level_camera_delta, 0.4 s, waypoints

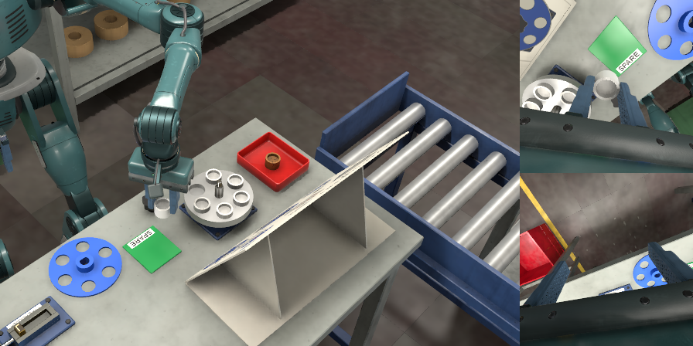R -451 980 865, 0 100 0, 83 0 56, 110. L -110 1036 867, 0 100 0, -97 0 24, 33. Base. Camera 1151, 5 73 68, 100 -7 0

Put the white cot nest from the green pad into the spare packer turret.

R500500500 L550496582500500501488
